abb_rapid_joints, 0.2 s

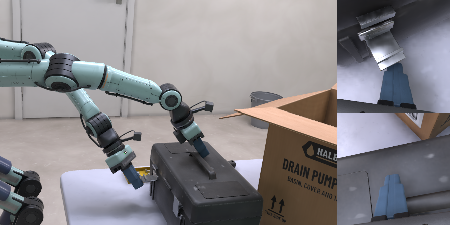R joints 24 58 30 40 138 -38 -4, 629 -364 197, 59 -1 -81, -2 -100 0, 0. L joints -49 85 -20 54 143 -10 40, 440 -309 72, 51 -39 -77, -61 -80 0, 0. Torso joints 174. Camera 93 -1481 734, 32 89 -32, 95 -31 9
T_ROB_R: MoveAbsJ [23.7,57.7,30.1,39.6,138.0,-38.4,-3.8], vmax, fine, tool0;
T_ROB_R: g_MoveTo 0.0;
T_ROB_L: MoveAbsJ [-48.7,84.8,-19.8,54.3,143.0,-9.9,40.2], vmax, fine, tool0;
T_ROB_L: g_MoveTo 0.0;
Set_torso [174.4];

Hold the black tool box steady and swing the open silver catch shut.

T_ROB_R: MoveAbsJ [23.7,59.2,30.1,38.3,137.9,-38.8,-4.3], vmax, fine, tool0;
T_ROB_L: MoveAbsJ [-48.9,81.8,-18.3,55.9,142.4,-11.5,39.2], vmax, fine, tool0;
